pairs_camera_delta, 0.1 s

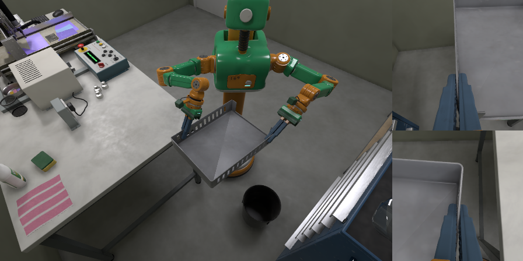R -54 20 891, -31 85 44, -62 -53 59, 3. L 286 33 831, -62 77 16, -63 -61 49, 3. Camera 1663, -7 -60 -80

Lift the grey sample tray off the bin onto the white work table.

R: position x=-41 y=-24 z=+21 rotation rx=-0.7 ry=+2.5 rz=-0.6 grip=-3 | L: position x=-45 y=-11 z=+14 rotation rx=+1.1 ry=+0.5 rz=+2.0 grip=-3
